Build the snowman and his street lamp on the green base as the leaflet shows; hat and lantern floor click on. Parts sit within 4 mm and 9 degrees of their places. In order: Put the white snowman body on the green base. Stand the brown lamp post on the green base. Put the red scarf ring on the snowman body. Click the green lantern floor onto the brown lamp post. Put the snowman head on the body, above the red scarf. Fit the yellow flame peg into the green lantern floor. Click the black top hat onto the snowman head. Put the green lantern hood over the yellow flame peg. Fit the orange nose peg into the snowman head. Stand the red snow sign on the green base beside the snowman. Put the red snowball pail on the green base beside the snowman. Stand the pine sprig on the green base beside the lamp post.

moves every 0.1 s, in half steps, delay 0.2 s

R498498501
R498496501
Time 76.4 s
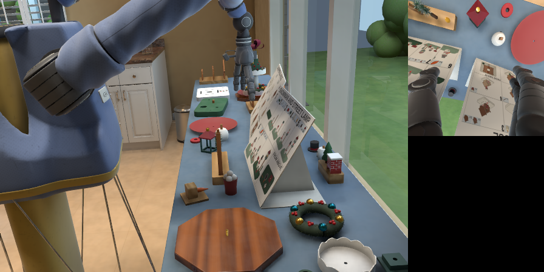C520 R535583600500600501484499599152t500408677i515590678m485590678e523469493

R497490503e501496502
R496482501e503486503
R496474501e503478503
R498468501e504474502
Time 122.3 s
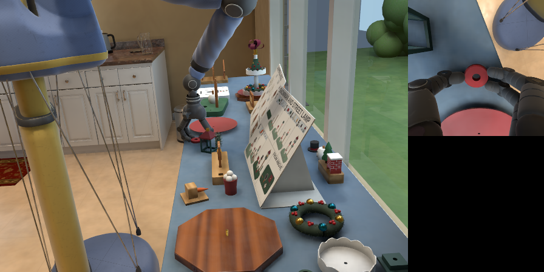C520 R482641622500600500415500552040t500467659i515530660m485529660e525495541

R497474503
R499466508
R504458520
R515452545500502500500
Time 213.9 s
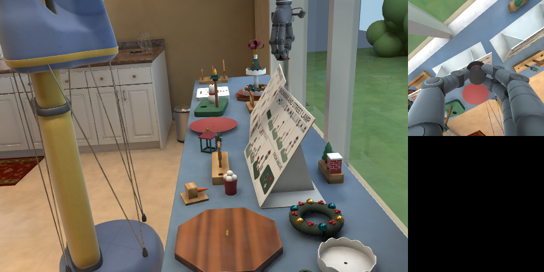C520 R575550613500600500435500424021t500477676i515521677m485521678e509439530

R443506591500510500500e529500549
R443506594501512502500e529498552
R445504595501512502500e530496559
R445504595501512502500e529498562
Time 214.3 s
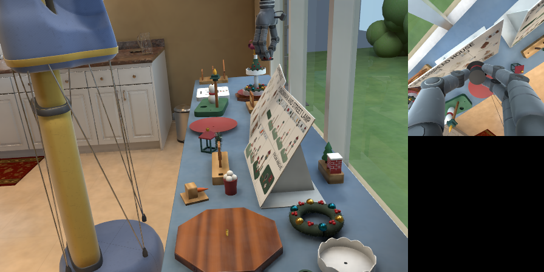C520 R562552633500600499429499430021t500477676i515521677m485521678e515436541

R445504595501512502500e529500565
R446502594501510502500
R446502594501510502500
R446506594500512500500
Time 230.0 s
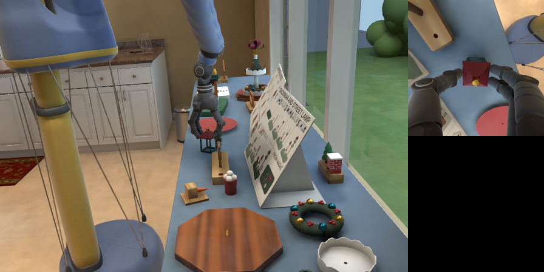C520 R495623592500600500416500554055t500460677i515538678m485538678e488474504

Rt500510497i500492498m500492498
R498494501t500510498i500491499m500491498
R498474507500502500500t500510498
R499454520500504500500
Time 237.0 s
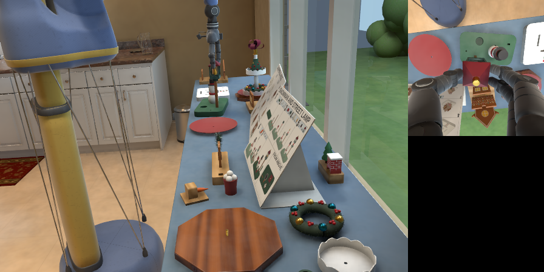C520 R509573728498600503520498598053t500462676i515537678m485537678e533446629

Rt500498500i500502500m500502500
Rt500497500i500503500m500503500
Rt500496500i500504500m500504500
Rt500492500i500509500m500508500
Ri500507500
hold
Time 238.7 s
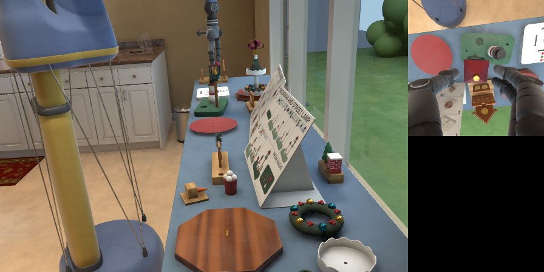C520 R509568728498600503520498598073t500451677i515547678m485547678e532442628

R497466500
R497482500
hold
hold
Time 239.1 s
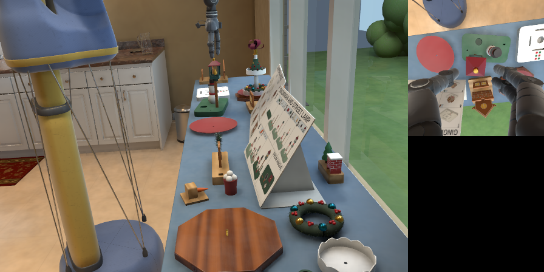C520 R509559728498600503520497598073t500451677i515547678m485547678e532437626

hold
R493478485499504498500t500504500i500496500m500496500
R489462462499510498500t500512500i500488500m500488500e500478463
R484466426499516498500t500512500i500488500m500488500e502480432
R478482395499520498500t500512500i500488500m500488500e503486405
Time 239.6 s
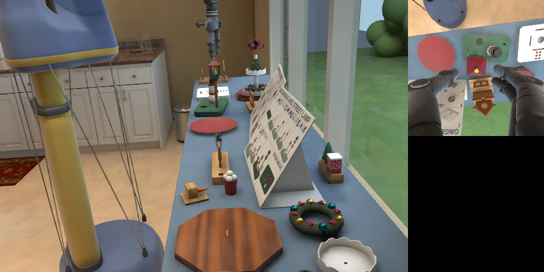C520 R509559728498600503520498598073t500451677i515547678m485547678e532436625

R477498378499524498500t500504500i500498500m500498500e495468402
R478506374497528500500t500510497i500492498m500492498e492476399
R479512371497530500500t500503500i500496500m500496500e493506390
R479518371496532498500t500504500i500495500m500495500e493522382
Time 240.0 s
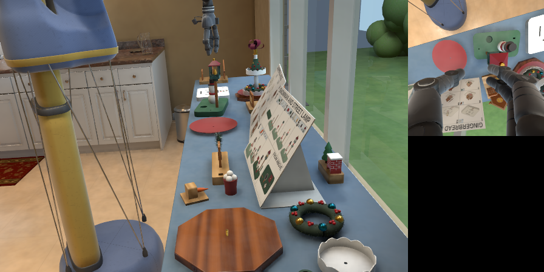C520 R505553706500600502535497593046t500465677i515534678m485534678e531429607

R481522371494534500500i500497501m500497501e487524384
R483524370494536500500t500513497i500490498m500490498e482528378
R483524370494536500500t500501500i500498500m500498500e475530376
R484524371494536500500t500510498i500492498m500492498e467528373
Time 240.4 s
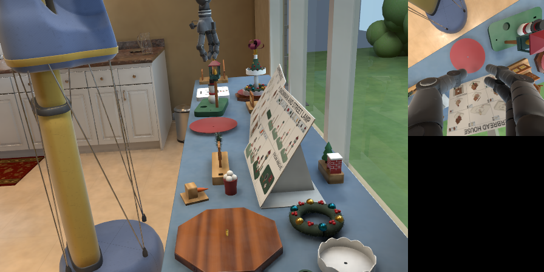C520 R502557677502600501557499582037t500470676i515529678m485529678e529431581

R486526370494540500500t500495502i500503501m500503501e459538369
R490526374494540500500e451540366
R490528374494538500500e440542369
R491526379494538500500e432544371
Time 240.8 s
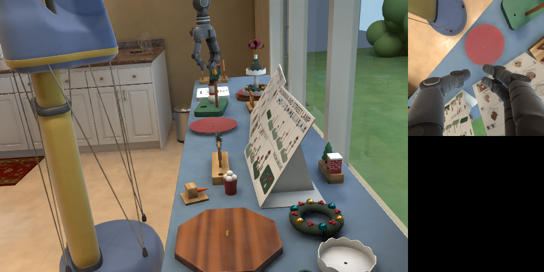C520 R499564648501600498578500562023t500477675i515523677m485523677e522438553

R493524390494536500500e428542380
R493522403496532501500t500499500i500501500e426546392
R494522405496530501500
R494526395494534500500
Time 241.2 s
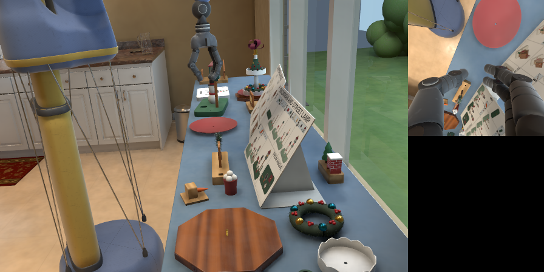C520 R498570620500600495593502537033t500472677i515527678m485527678e507447525

R490528387494536500500
R490528387496536501500
R490530384496536501500
R492532383496536501500
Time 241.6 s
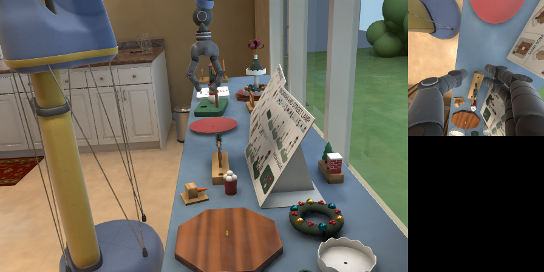C520 R497576597497600493599504512034t500471677i515528678m485527678e487458502

R491532382496536501500
R489534380496538501500e367548435
R488536376496538501500e367544443
R485538375496536501500e374538455
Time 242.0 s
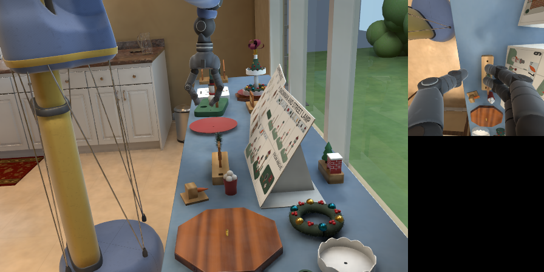C520 R495584570493599492599506484034t500471677i515528678m485527678e460468484

R484538374496536501500e383530466
R484540377496534501500e396524474
R482544378496530501500e406518480
R482550381496530501500e419516485
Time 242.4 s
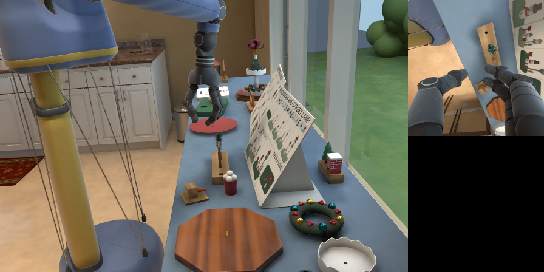C520 R492593542489599493589507456034t500471677i515528678m485527678e432477473

R483556382497528500500e435516492
R486566398497524500500e454516495
R486574417497522500500e476516500
R493570446497516500500e506498500
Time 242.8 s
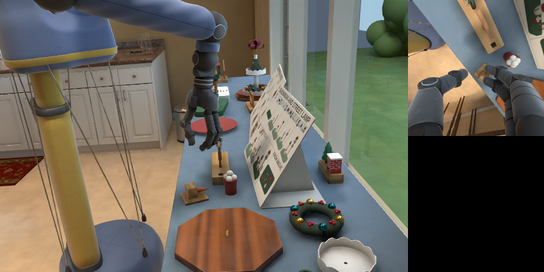C520 R488604515485599495577508436034t500471677i515528678m485527678e413481470

R499556477499508498500e533478501
R502534496e533478501
R501508504499500498500
R500496503
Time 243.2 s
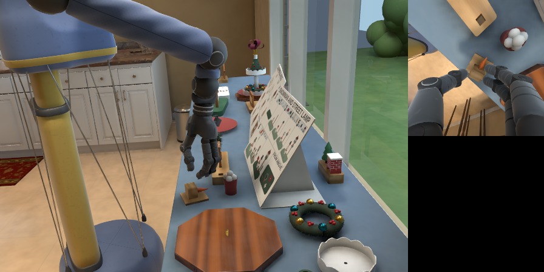C520 R486619502484599496568508427034t500471677i515528678m485527678e413480470

hold
R498498501
hold
hold
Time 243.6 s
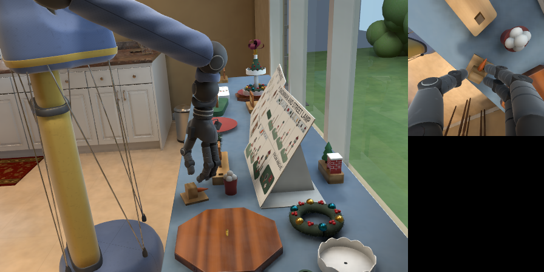C520 R486621501484599496568508427034t500471677i515528678m485527678e415479470

R503498503
hold
hold
hold
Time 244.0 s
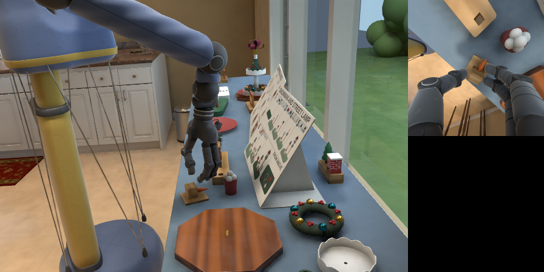C520 R487622502484599496568508427034t500471677i515528678m485527678e415479470

R507522496500498500500
R515546490500494500500
R512552492e542508509
R503544497
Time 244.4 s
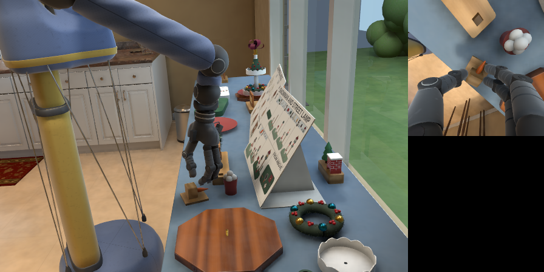C520 R487624501484599496568508427034t500471677i515528678m485527678e417479470

R498524501
R496504501
hold
hold
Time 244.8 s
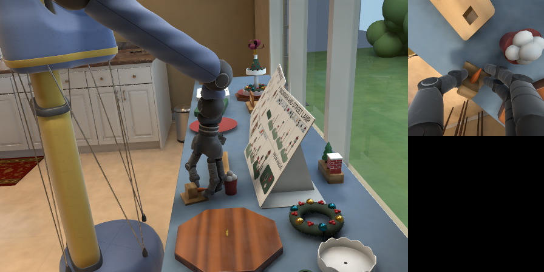C520 R489634500484599495570508429034t500471677i515528678m485527678e424480472

hold
hold
Rt500503501i500501500m500497501
hold
Rt500503501
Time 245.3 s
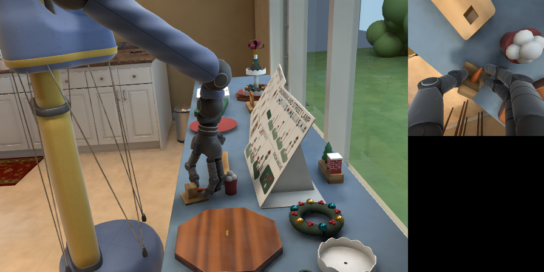C520 R489634500484599495570508429034t500471677i515528678m485527678e424480472

Rt500504501m500496500
Rt500504500m500495499
Rt500505500m500495499
Rt500506499m500495499
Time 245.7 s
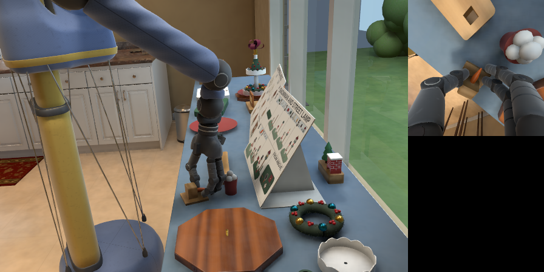C520 R489634500484599495570508429030t500474678i515528678m485524679e424480472

Rt500506499m500495499
Rt500506499m500495499
Rt500505499m500495499
Rm500496499
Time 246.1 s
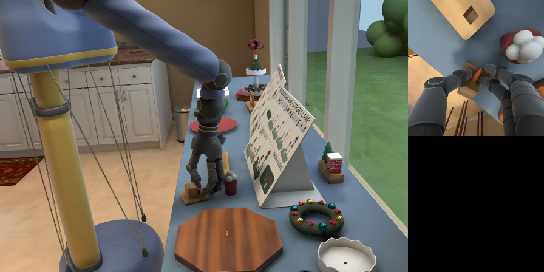C520 R489634500484599495570508429020t500481677i515528678m485518678e424480472

Rm500496499
Rt500503499m500496499
Rt500504499
Rt500505499
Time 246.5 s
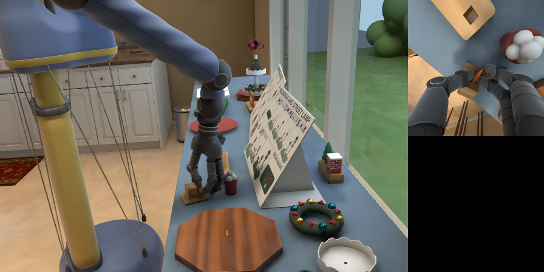C520 R489634500484599495570508429015t500485677i515528678m485515677e424480472

R496496501m500496499
hold
Rm500495499
hold
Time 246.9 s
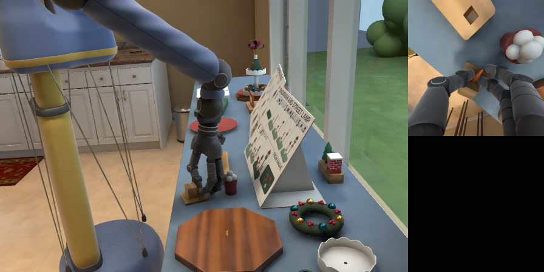C520 R489634500484599495570508429013t500486677i515528678m485515677e424480472

hold
hold
hold
hold
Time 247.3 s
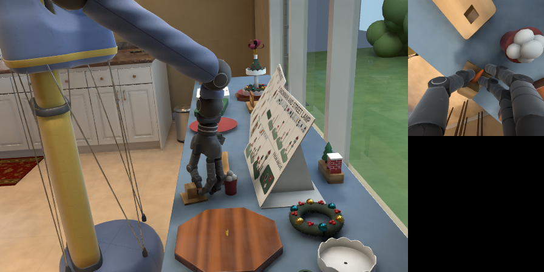C520 R489633500484599495570508429013t500486677i515528678m485515678e423480472

hold
hold
R497496503500500494500
R497496503502500487500
R494494500504500486500
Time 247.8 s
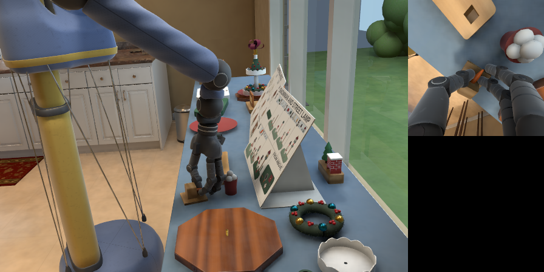C520 R489633500485599495570507429013t500486677i515528678m485515678e423480472

R496494501502500487500
R501496502502500493500
R508496503502500496500
R512496505
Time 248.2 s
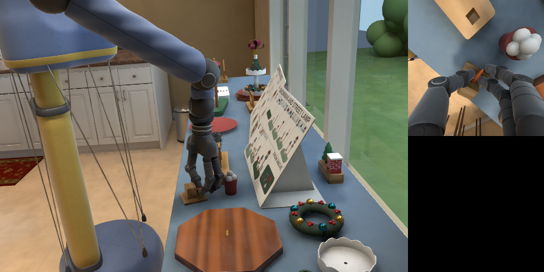C520 R489633500493600497570503429013t500486677i515528678m485515678e413481470

R512498505e513506502
R511498504e517510504
R510496505
R507496505
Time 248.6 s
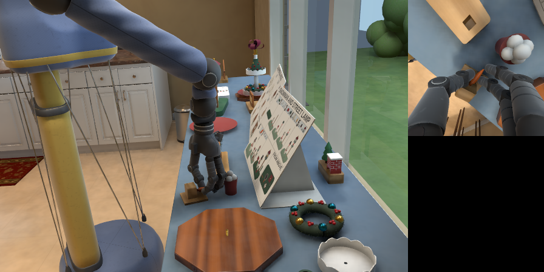C520 R491633500495600498571502429013t500486677i515528678m485515678e413482470

R507498505
hold
hold
R498496501
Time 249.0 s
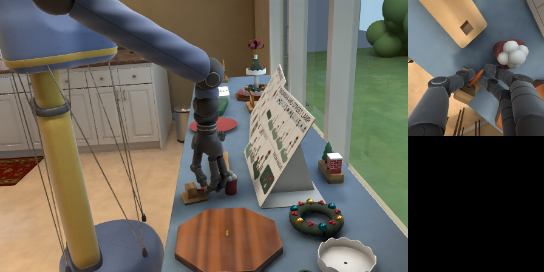C520 R493633501495600498571502429013t500486677i515528678m485515678e415482470

hold
R498494501
R498480501
R498464501
R497456503
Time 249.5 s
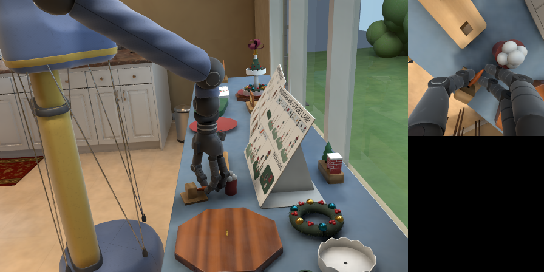C520 R493632501495600498571502429013t500486677i515528678m485515678e415482470

R497452503498496501500e487496498
R501436510498490501500e487494498
R504418520500486500500e486482496
R506410537501482502500e497480497
